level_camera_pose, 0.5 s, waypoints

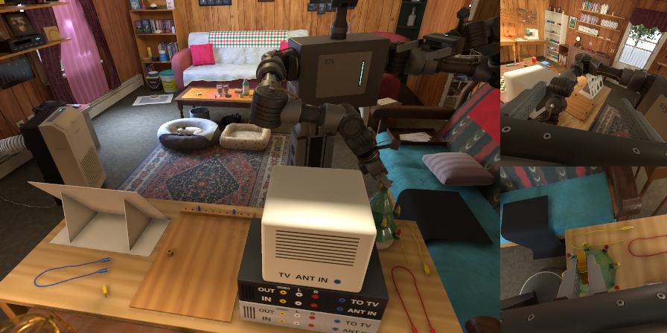R 437 596 797, 58 81 -4, -8 0 -100, 13. L 492 209 934, -95 14 -29, -29 0 96, 110. Camera 1600, -2 54 84, 100 3 0
R609649449558581496492500400013 L623552483405514471471500596110

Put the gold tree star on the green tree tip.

R609648449558581496492501400040
